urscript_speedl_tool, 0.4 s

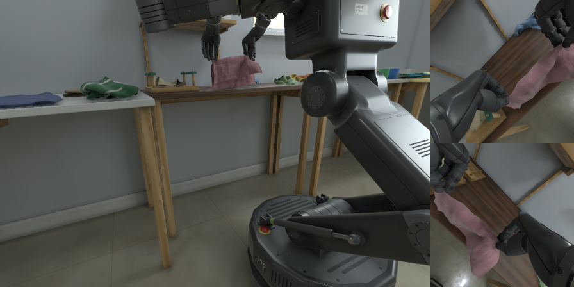R 169 -75 1093, 0 100 0, -59 0 81, 0, tips 14 36 125, 21 49 125, 5 51 126, -12 47 122, -28 49 110. L 1 -74 1015, 0 100 0, 22 0 -98, 0, tips 16 -37 125, 22 -51 126, 4 -49 126, -12 -47 122, -28 -49 110. Base. Camera 848, -1 32 95, 100 3 0

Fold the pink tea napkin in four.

speedl(in_tool([-0.002, 0.002, 0.015, 0.00, 0.00, 0.00]), a=5) # right
rq_move(255) # right
set_thumb([0.000, 0.000, 0.000]) # right
set_index([0.000, 0.000, 0.000]) # right
set_middle([0.000, 0.000, 0.000]) # right
set_ring([0.000, 0.000, 0.000]) # right
set_little([0.000, 0.000, 0.000]) # right
speedl(in_tool([0.001, -0.001, 0.014, 0.00, 0.00, 0.00]), a=5) # left
rq_move(255) # left
set_thumb([0.000, 0.000, 0.000]) # left
set_index([0.000, 0.000, 0.000]) # left
set_middle([0.000, 0.000, 0.000]) # left
set_ring([0.000, 0.000, 0.000]) # left
set_little([0.000, 0.000, 0.000]) # left
set_base([0.000, 0.000, 0.000])
